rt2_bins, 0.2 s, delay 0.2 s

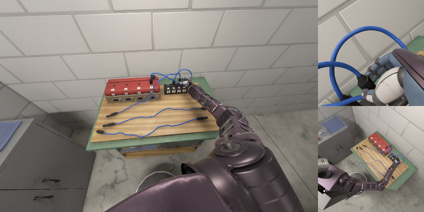R 624 -450 128, 85 42 -33, 43 -90 -6, 16, tips 10 26 104, 20 54 105, 5 54 105, -9 36 47, -18 35 43. Base. Head -25 52. Camera 119 -36 644, 55 -26 -79, -43 -90 0

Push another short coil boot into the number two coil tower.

0 128 128 127 128 128 128 252 129 130 128 128 127 128 128 127 128 128 128 128 128 128 128 128 128 128 128 128
